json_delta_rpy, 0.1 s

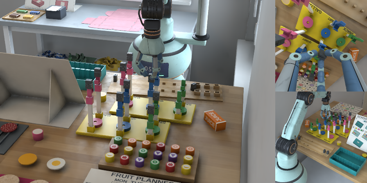R 580 78 190, 0 0 -100, 2 100 0, 24, tips 0 -20 146, 18 10 146, -18 10 146. Base. Camera 1990 338 862, -87 -19 -46, -22 98 1

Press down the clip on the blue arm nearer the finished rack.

{"arm": {"position": {"x": 0.0, "y": 0.0, "z": 3.0}, "grip": 0.18, "middle": {"middle_x": -1.3, "middle_y": 1.4, "middle_z": 1.0}}}
